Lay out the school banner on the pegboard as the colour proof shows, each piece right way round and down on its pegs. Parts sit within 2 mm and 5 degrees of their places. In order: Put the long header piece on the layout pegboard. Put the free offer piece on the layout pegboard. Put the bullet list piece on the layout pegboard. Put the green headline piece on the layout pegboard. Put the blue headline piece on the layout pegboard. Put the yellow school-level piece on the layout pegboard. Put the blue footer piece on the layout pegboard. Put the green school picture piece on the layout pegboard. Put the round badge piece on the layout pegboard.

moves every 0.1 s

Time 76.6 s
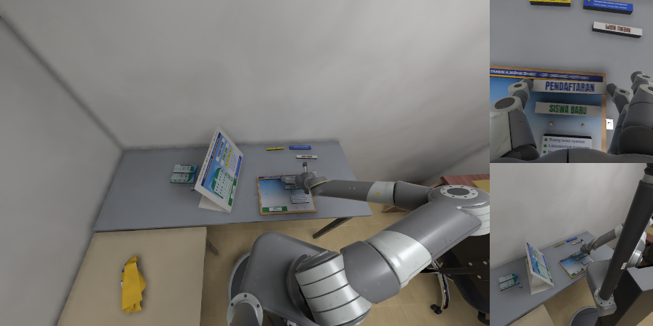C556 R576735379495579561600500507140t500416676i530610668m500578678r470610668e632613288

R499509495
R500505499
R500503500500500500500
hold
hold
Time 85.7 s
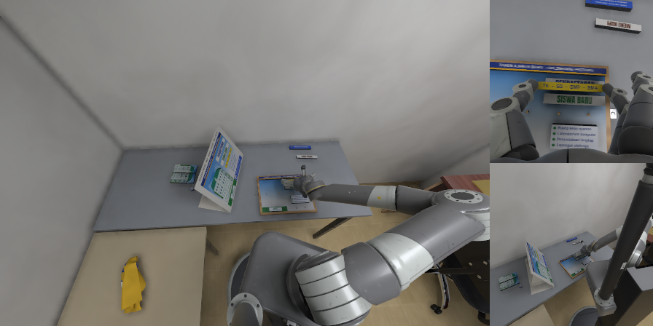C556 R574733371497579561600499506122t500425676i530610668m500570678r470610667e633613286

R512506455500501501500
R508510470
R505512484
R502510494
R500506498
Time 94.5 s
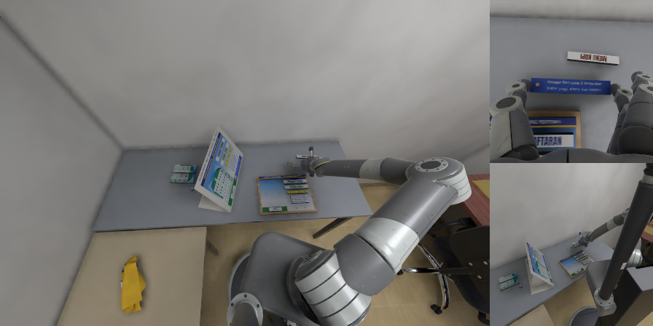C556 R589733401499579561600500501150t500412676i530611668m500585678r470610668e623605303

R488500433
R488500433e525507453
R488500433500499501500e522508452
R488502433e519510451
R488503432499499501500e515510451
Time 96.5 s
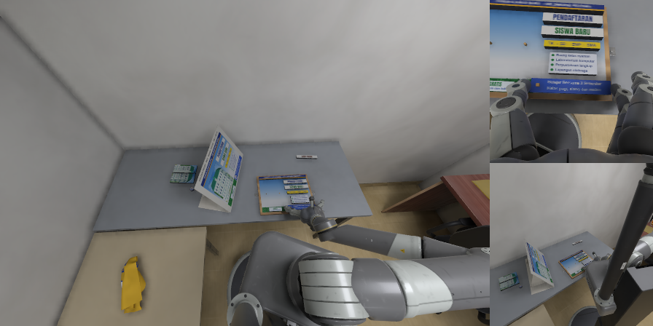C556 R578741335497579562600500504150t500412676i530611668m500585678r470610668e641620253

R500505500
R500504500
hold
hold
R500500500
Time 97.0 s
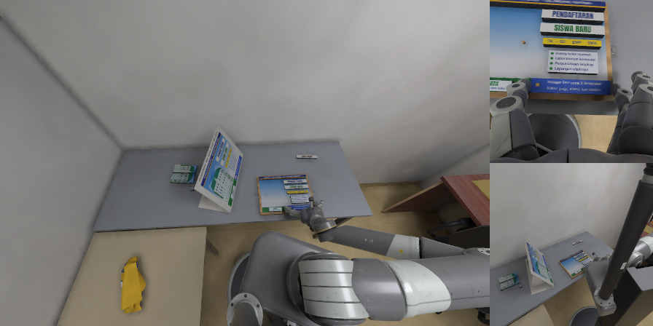C556 R578742335497579562600500504150t500412676i530611668m500585678r470610668e641622253

hold
Rt500503501m500495501
Rt500501500m500498500
R500499500t500499500m500501500
Rt500498500m500502500
Rt500496500m500504500
Rm500504500
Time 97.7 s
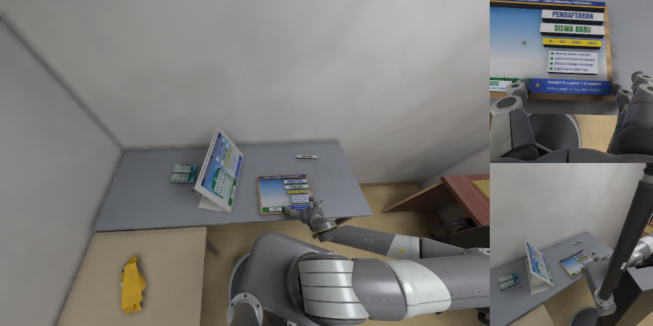C556 R578742335497579562600500504153t500409675i530611668m500588678r470610668e641622253

Ri500506496r500506495
R500499500i500510493m500501501r500510492
R500494500i500511492r500511491
R500489500i500508494r500509493
R500485500i500504496
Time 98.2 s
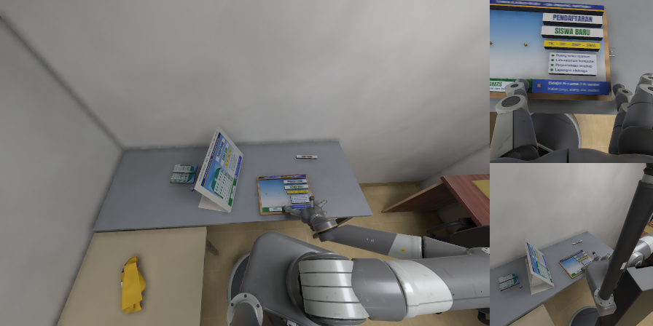C556 R578739335498579562600500504153t500407675i530622660m500591678r470621660e641619253

R499484500r500504497
R500489500i500502498
R500496500
hold
hold
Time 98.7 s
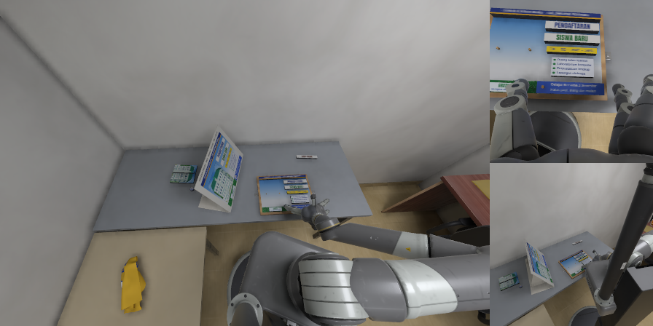C556 R578735335497579562600500504153t500407676i530624657m500591678r470625657e641614253

R504497508499499500500t500509501m500491500
R508491519498498500500t500513501m500488500
R509482531497496500500t500512500m500489499
R508474540497494500500t500509499m500490499
R504466546497494499500t500507499m500489499
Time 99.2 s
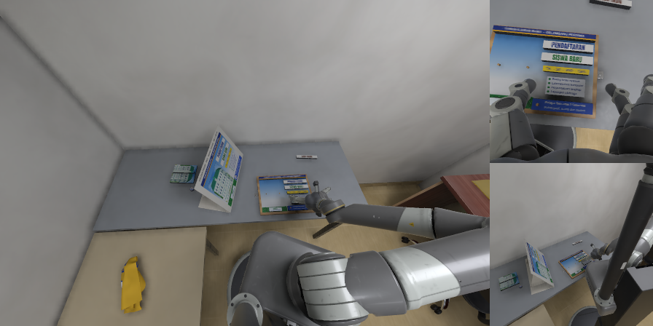C556 R582726350493581558599500511130t500422676i530625657m500575678r470625657e637598266

R500461550497494499500t500507500m500488500
R495459551497495499500t500507500m500488500
R491459549497496500500t500507499m500487500
R487459547498496500500t500507499m500488500
R484460546498497499500t500507499m500488500
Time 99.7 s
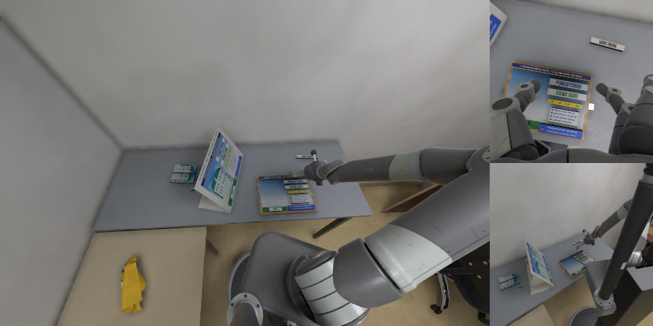C556 R577704377489584553598500519102t500431676i530625657m500557678r470625657e614567288

R482464540499498499500t500508500m500488499
R481467536499498499500t500509500m500488494
R481469531t500510500m500488489
R480471527500499500500t500510500m500486484
R480473524500499500500t500510500m500488488
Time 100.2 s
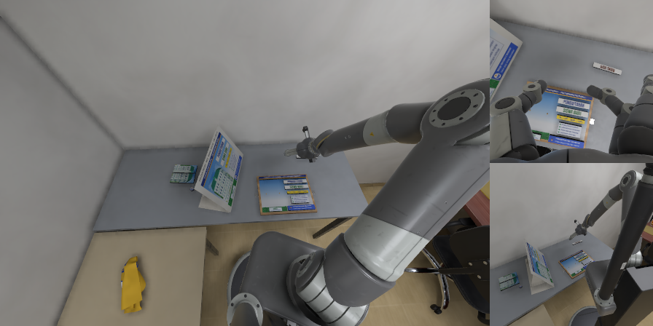C556 R566687395488585552598501522069t500443676i530625657m500536664r470625657e585550299

R480473524t500510500m500489493
R475470524500499499500t500512493m500492498e447484506
R471468523t500512488e452486502
R469467519t500512484e457488497
R468467514499500499500t500512487e458488493
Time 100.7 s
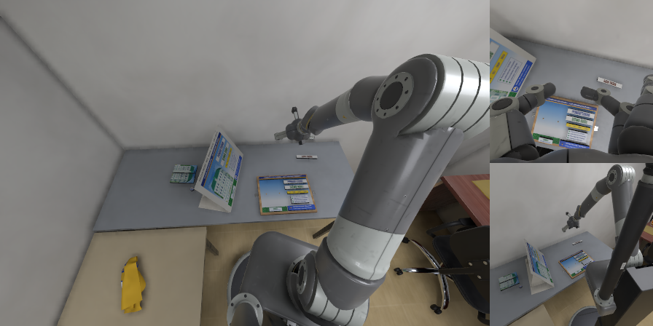C556 R551669406488585551597500523041t500462663i530625657m500526660r470625657e559542301

R472473505t500509492e468490490
R480484496t500507497e481491489
R490494493t500505500e491495493
Rt500495504i500499501m500496498r500499501e497498497
Rt500503501i500501500m500500499r500499500
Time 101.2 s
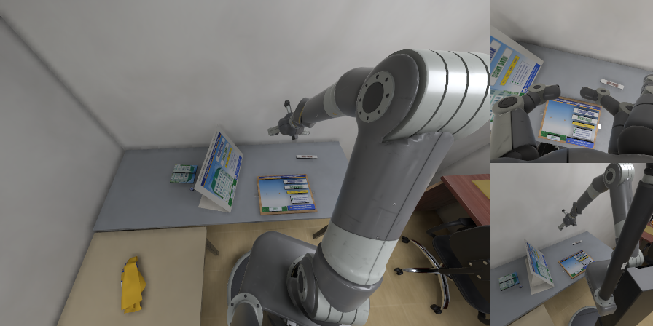C556 R544663406489585551597500523033t500468659i530624657m500524660r470625657e549538297

Rr500499500
Rm500502501r500501499
B500500504
B500500513
B500500525
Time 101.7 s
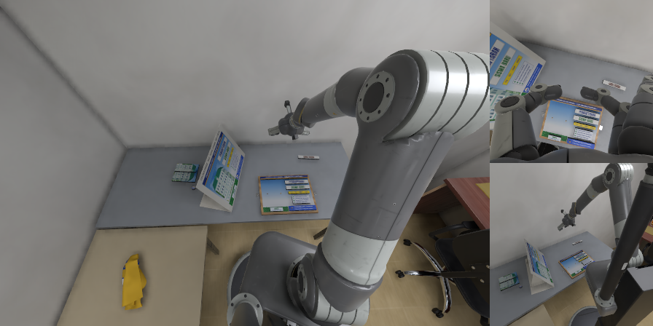C556 R543663406488585551597500523031t500472658i530624658m500526660r470625656e550538297

R498499500 B500500537
R498499500 B500500548
R499500499500499500500 B500500557
R499500499 B500500564
R499500500 B500500570
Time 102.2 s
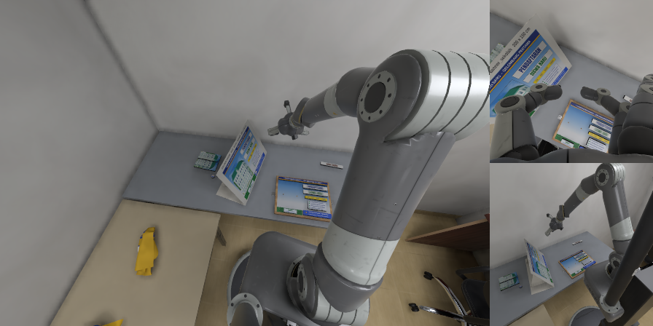C556 R543663405488585551597500524031t500472658i530624658m500526660r470625656e551538297

B500500574
B500500577
B500500577
B500500575
B500500571
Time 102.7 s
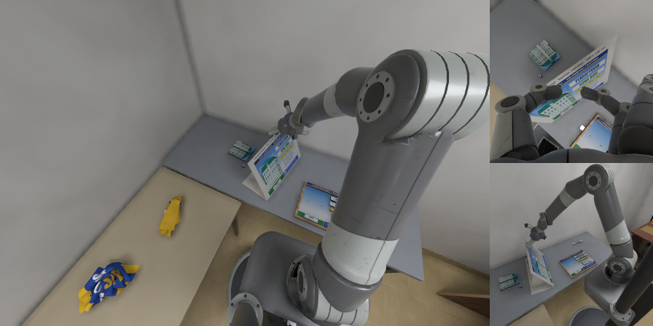C556 R543663406488585551597500524031t500472658i530624658m500526660r470625656e551538297

B500500566
B500500559
B500500550
R501500499 B500500539
R502500500 B500500529
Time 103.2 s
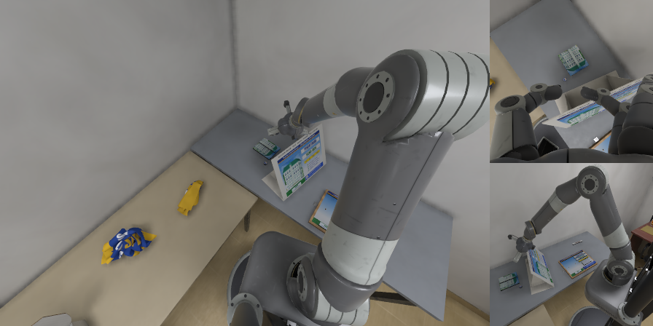C556 R543663405488585551597500524031t500472658i530624658m500526660r470625656e550538297

B500500518
R502500500 B502500506
B512500500
B527500499
B540500499
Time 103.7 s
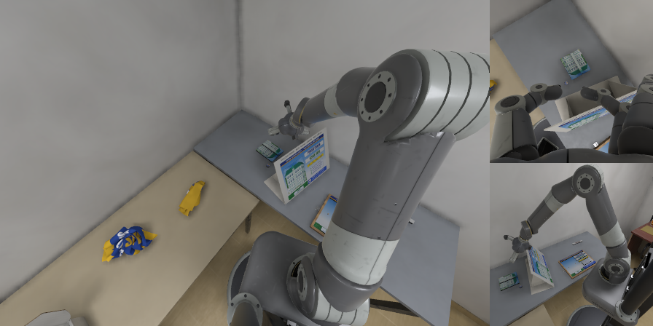C556 R544663406488585551597500524031t500472658i530624658m500526660r470625656e550538296

B544500499
B540500500
B527500500
R499498497501501500500
R499498497
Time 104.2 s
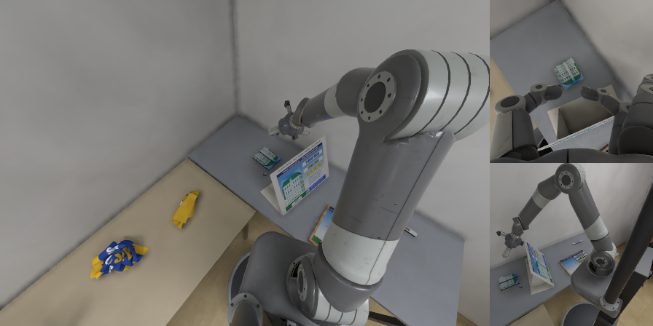C556 R543664405488585551597500523031t500472658i530624658m500526660r470625656e550538297

hold
hold
hold
hold
hold
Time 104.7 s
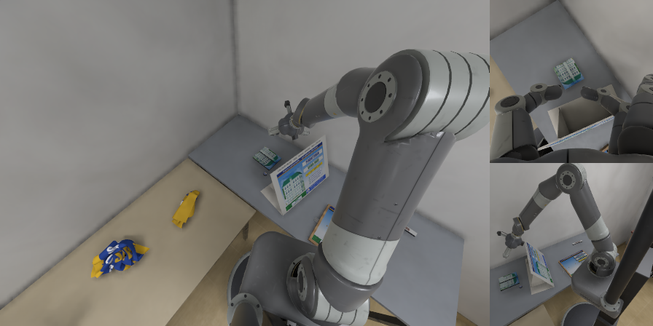C556 R544663406488585551597500523031t500472658i530624658m500526660r470625656e550538297

hold
hold
R500510504498498499500
R499521507495495498500
R497536512493492497500
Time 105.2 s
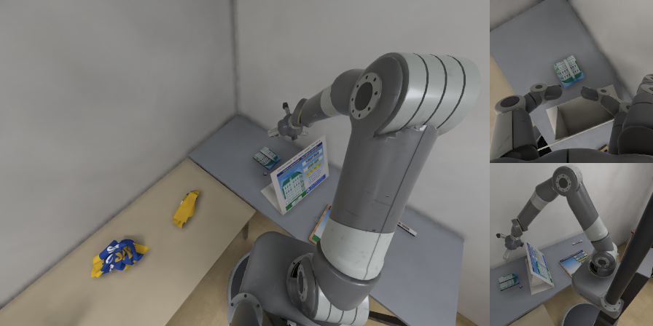C556 R543669408487588546596499528031t500472658i530624658m500526660r470625656e550541302

R496547516491490496500
R497555519489488495500
R496559520488487494500
R496561520489487493500
R496560520490487492500
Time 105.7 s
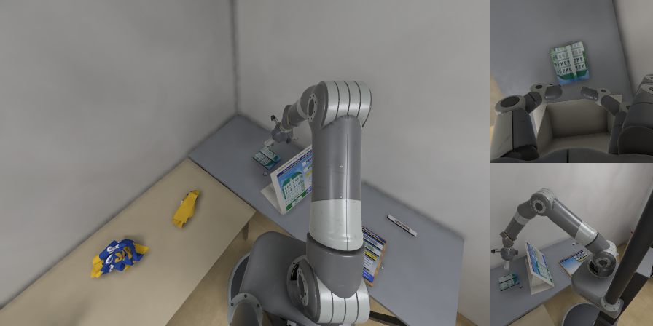C556 R541701418489597523586498550031t500472658i530624658m500526660r470625656e545564326

R496558518490488492500
R495556518491488492500
R496554517493489492500
R496551516494490492500
R496541512495492493500
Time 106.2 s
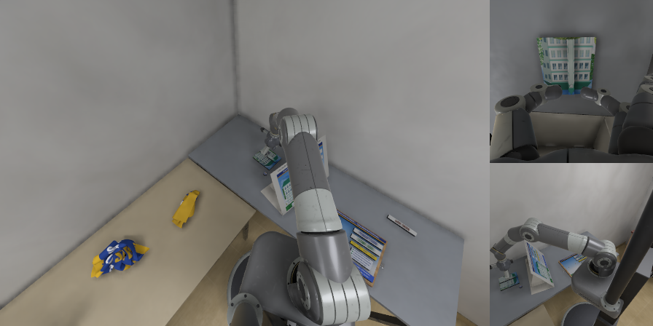C556 R539731426500600505573496568031t500472658i530624658m500526660r470625656e537600343

R498529509497494495500
R499516505
R500506501500499499500
hold
hold
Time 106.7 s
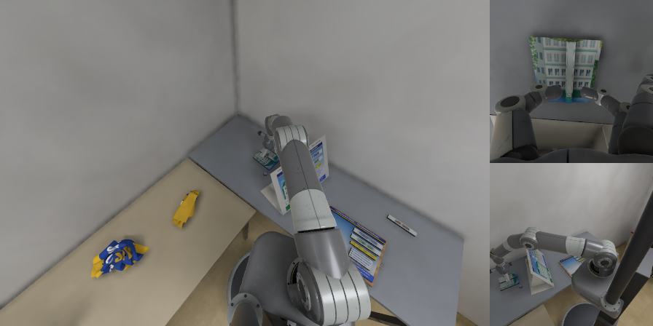C556 R539737428504600503570495571031t500472658i530624658m500526660r470625656e534612345

hold
R498508502
R495517503
R496521502
R498518501
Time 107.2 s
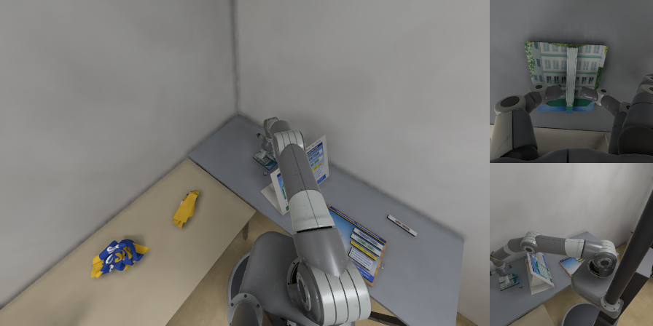C556 R537744429504600503570495571031t500472658i530624658m500526660r470625656e534619345

R500513500
R500508500
R500504500
hold
hold
Rt500503501m500495500
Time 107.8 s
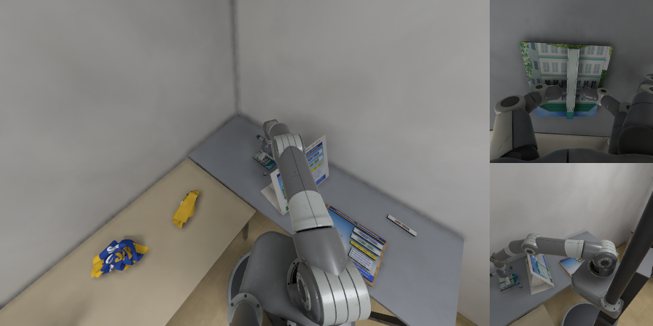C556 R537747429504600503570495571030t500473657i530624658m500526660r470625656e534623345

hold
Rm500495500
Rt500503500m500495500
Rt500503500m500495500
Rt500503500m500495500
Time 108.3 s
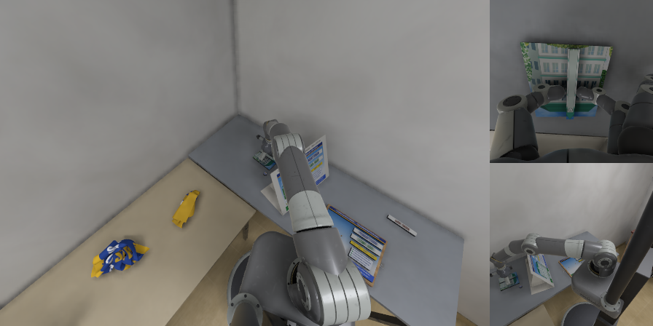C556 R537747429504600503570495571018t500477657i530624658m500518660r470625656e534623345

Rt500503500m500495500
Rt500503501m500500499
Rt500504501m500501500
hold
Rt500504500
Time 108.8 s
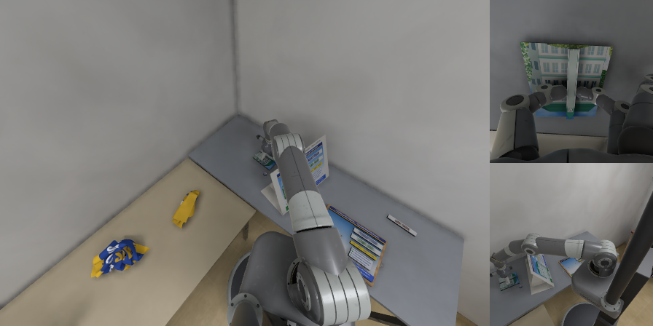C556 R537747429504600503570495571014t500481658i530624658m500518660r470625656e534623345

Rt500499500i500500499m500498499r500499501
Rt500501499i500498501m500494497r500496504
Rt500502498i500494505m500491496r500493506
Ri500493506r500493506
Rt500503499i500493505r500492506
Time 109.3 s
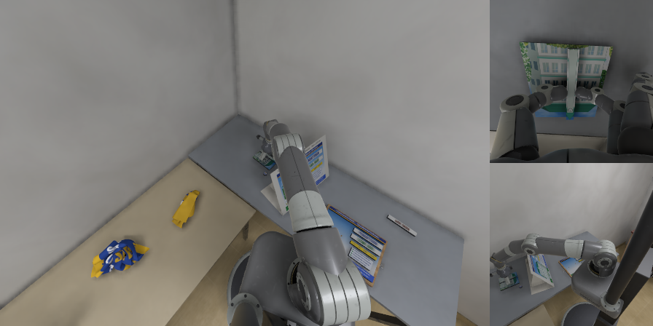C556 R537747429504600503570495571012t500481657i530614666m500516660r470619662e534623345

Ri500495504r500492506
Ri500496503r500492506
Rr500492505
R500492500r500492505
R500477500i500499500r500492505
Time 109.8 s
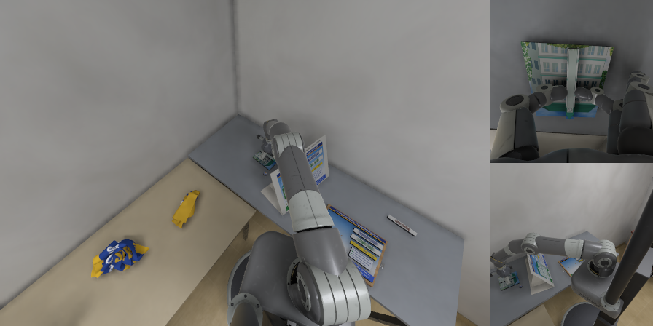C556 R537745429504600503570495571012t500481658i530609670m500516660r470607670e534621345

R501458500t500504498m500493497r500492505
R502445498
R503438496500499500500i500496502
R505434495t500505498i500494504r500498501
R507433493499499500500
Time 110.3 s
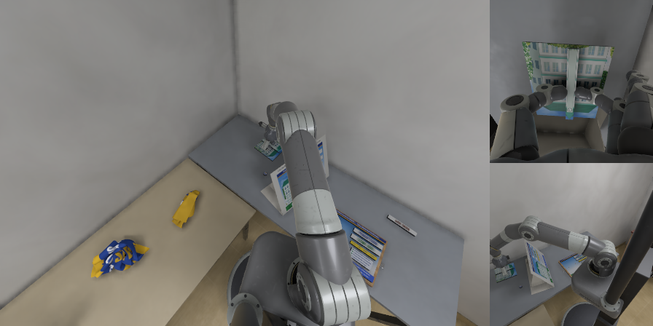C556 R539714427504600505569494572011t500481658i530603673m500515660r470600675e534595341

R509433490i500495502
R512435487499498500500i500499500r500499500
R515436484499496500500
R518439479498495500500i500497501r500499500
R522442473498493500500r500497501
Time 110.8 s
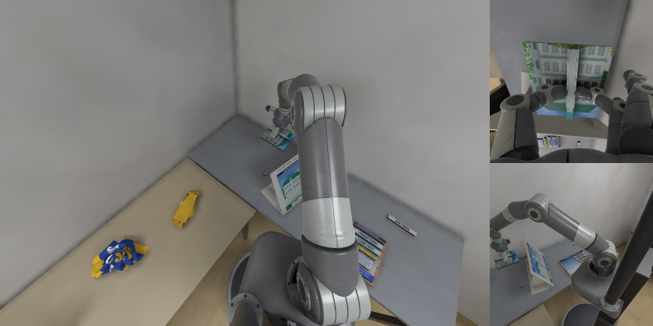C556 R547680418503600505564494576011t500481658i530599674m500516660r470598675e537568329

R526449466499490500500
R530456460499486500500i500496501r500497501
R533466454498483500500
R535478449498480500500
R534490445499477500500
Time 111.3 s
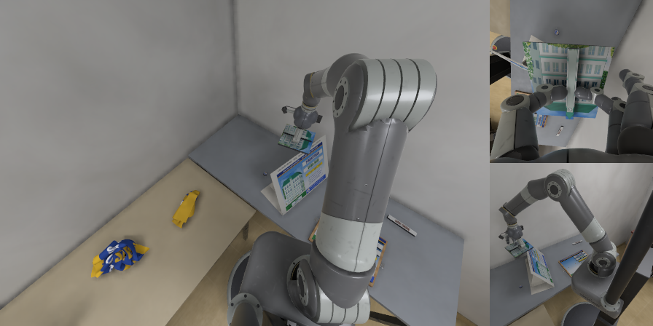C556 R564661394502600506537494593011t500481658i530594676m500516660r470594676e546545308

R534499444499476500500
R533507444498475500500
R532514445498474500500
R531520446499475500500
R530523447499475500500
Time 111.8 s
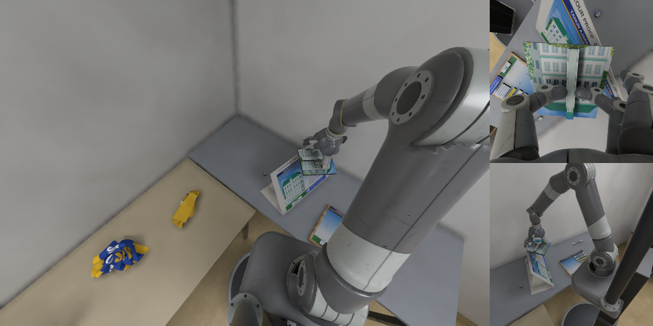C556 R581668364499600506490494599011t500481658i530594676m500516660r470594676e556535290

R529526448499475500500
R527529449499476500500
R527531450500477500500
R527533451500478500500
R527535451499479499500
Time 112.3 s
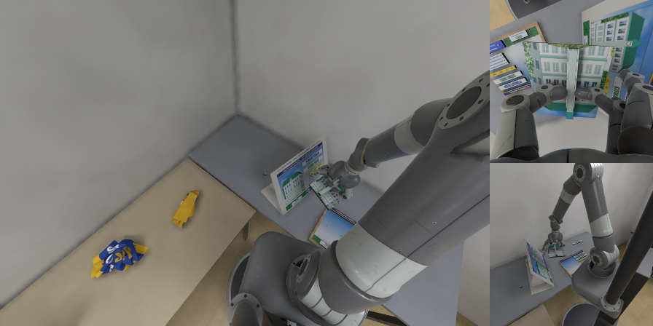C556 R596686336497600505448495585011t500481658i530594676m500516660r470594676e568535285

R526538453499481499500
R525541456500483500500
R525544459500485500500
R524548463500488500500
R521553468500491499500
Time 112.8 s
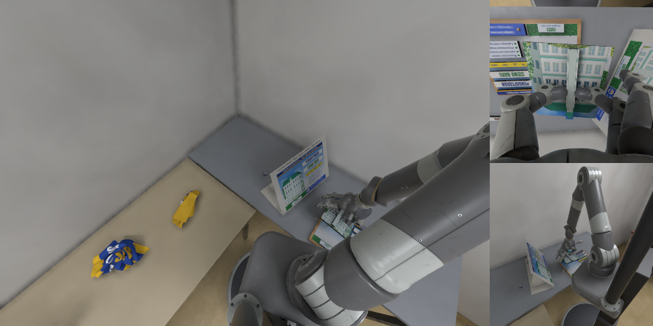C556 R608708316495600503427494568011t500481658i530594676m500516660r470594676e592546286

R517555476500494499500
R512556483500497499500
R507550490500499499500
R503539495
R501525499
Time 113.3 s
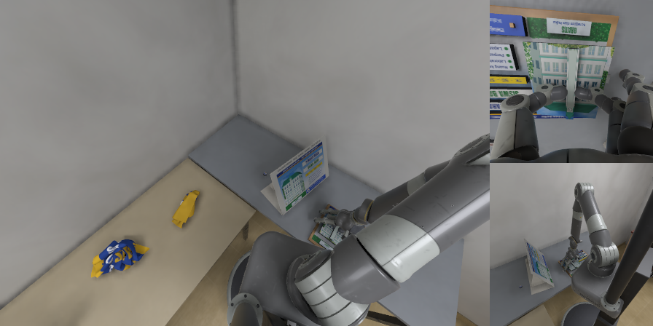C556 R614737307495600503422495563011t500481658i530594676m500516660r470594676e611569294

R501511500
R500503500
R500501500
R500501500
hold
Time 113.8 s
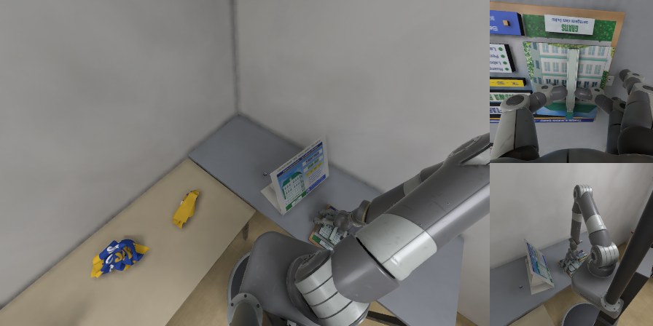C556 R615739307496600503422495563011t500481658i530594676m500516660r470594676e613572296

hold
hold
R499502501497500496500
R498505501495500493500
R498506502496500494500t500505497m500494498
R499505501
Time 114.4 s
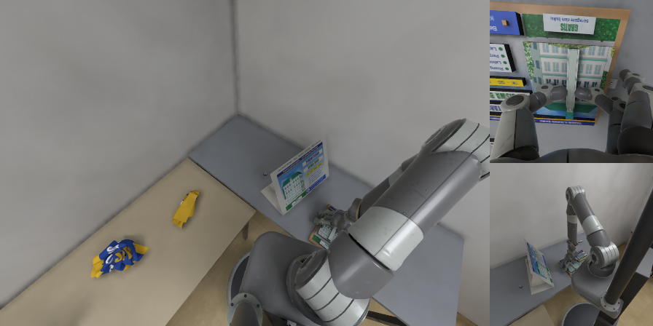C556 R615741307503600499423503563011t500481658i530594676m500516660r470594676e606574306

R501504499
R500504499
hold
hold
R501500500
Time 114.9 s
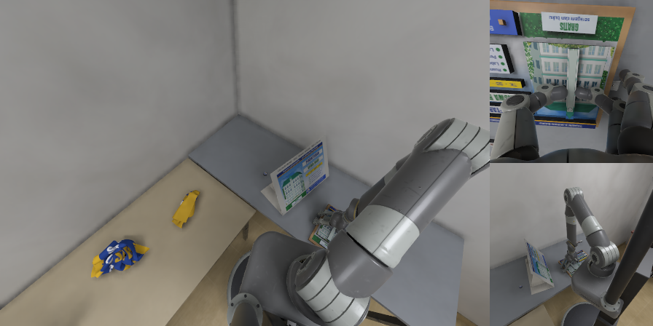C556 R614743307503600498423504563011t500482657i530594676m500516661r470594676e605575308

hold
Rt500503498m500495497
Rt500501499m500498499
R500499500t500499500m500501500
Rt500498500m500502500
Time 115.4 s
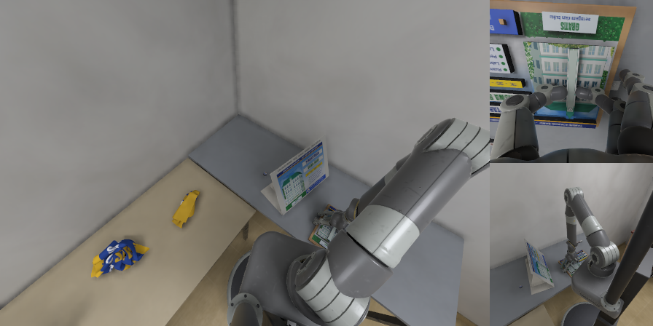C556 R614743307503600498423504563014t500481657i530594676m500518661r470594676e605575308

Rt500496500m500503500
Rt500495500m500504500
Rt500491501i500513493m500509500r500514493
Rt500493500i500517491r500520489
Ri500522488m500505499r500522486
Ri500515491r500516489
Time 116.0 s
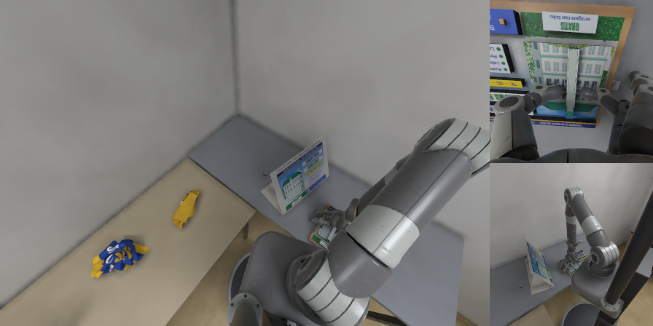C556 R614743307503600498423504563031t500472657i530610668m500526661r470612667e605575308

R500498500t500498500i500512491m500502499r500512491
R499486500t500497501i500508493m500502500
R499472500r500504497
R498457501i500504497
R496447503t500499500
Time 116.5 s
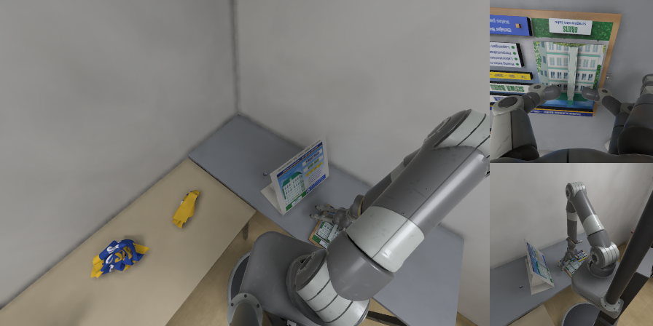C556 R614731307504600498423504563035t500470658i530624657m500528660r470623658e600564303

R493440506500501500500r500502498
R489438508500503501500r500502498
R483439513500505501500e451456472
R478443518499506501500e447463476
R472448525499509501500r500503497e450471478
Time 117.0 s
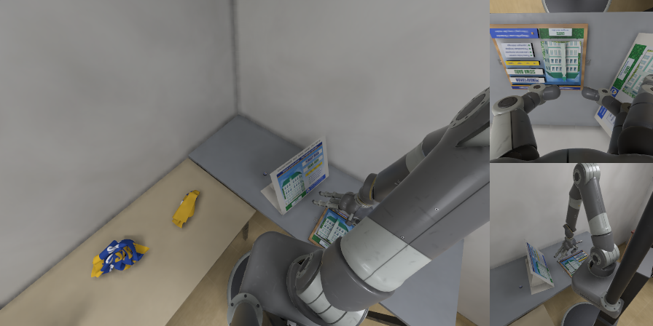C556 R607698314503600499427503568036t500469658i530625657m500528660r470623659e576539287

R468453529500513501500
R464460533500516501500
R460465538500517501500
R458472541500519502500
R458477543500521502500
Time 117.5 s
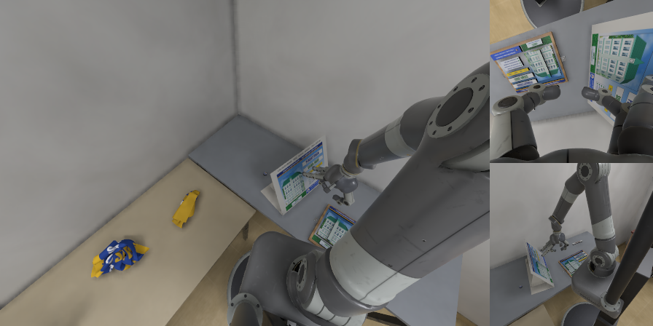C556 R587677332502600499450502587036t500469658i530625657m500528660r470623659e557530279

R458481544501523501500
R457485545501524501500
R456488546501524501500
R457492546502525501500
R458496546502526501500
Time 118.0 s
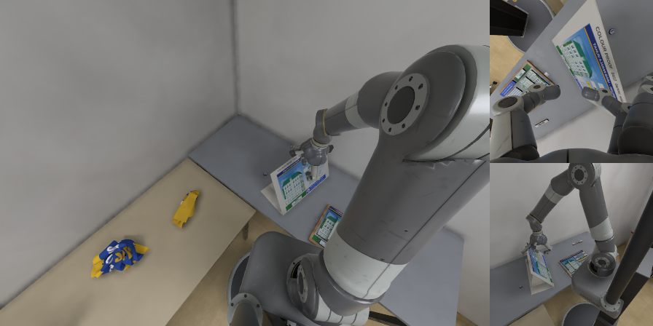C556 R563669357501600500494500600036t500469658i530625657m500528660r470623659e548532286

R458499546502526501500
R459504547502527501500
R460511547502527500500
R463521545503526500500
R467531541503525500500
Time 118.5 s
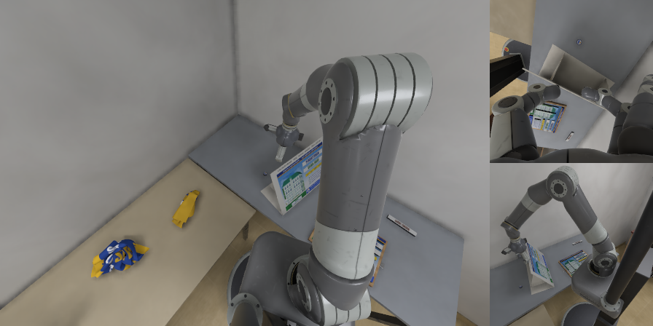C556 R541674382502600502544498590036t500469658i530625657m500528660r470623659e537543304

R475543534502521500500
R483554527502516499500
R490561518502510500500
R495563510502506500500
R499564505502504500500
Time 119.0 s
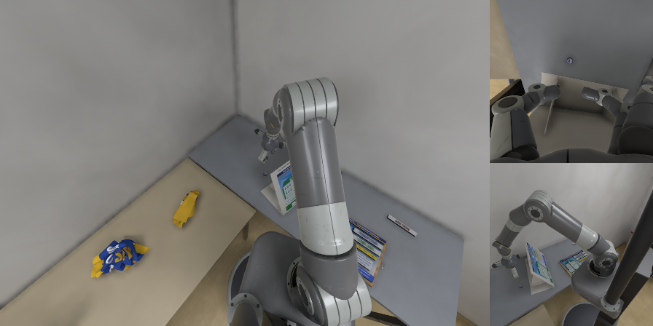C556 R531703395503600501567497574036t500469658i530625657m500528660r470623659e527564324

R501564503502502500500
R502563501
R502559500
R503548500
R503535499
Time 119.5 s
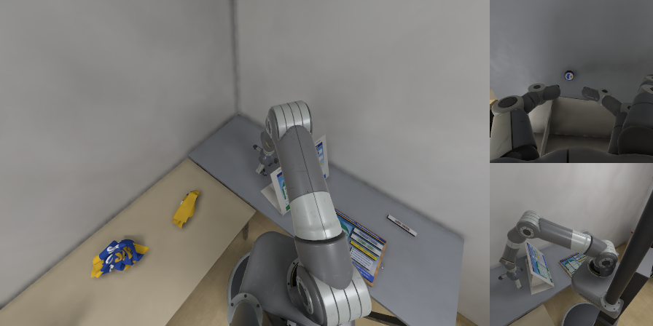C556 R531735396504600502569496573036t500469658i530625657m500528660r470622659e526586337

R502519499
hold
R501500500501501500500
hold
hold
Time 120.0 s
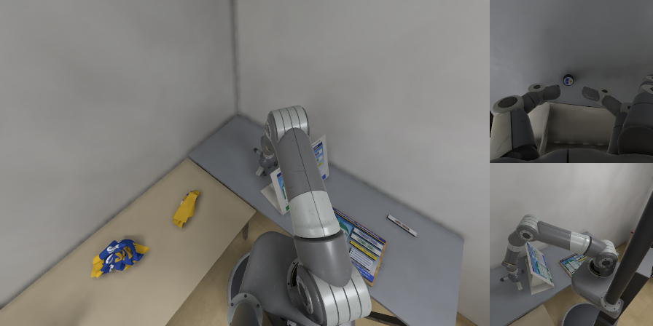C556 R531740396504600503569495572036t500469658i530625657m500528660r470622659e526590338

hold
R499508498500503500500
R499517497500507500500
R499520498500506500500
R499518499500503500500
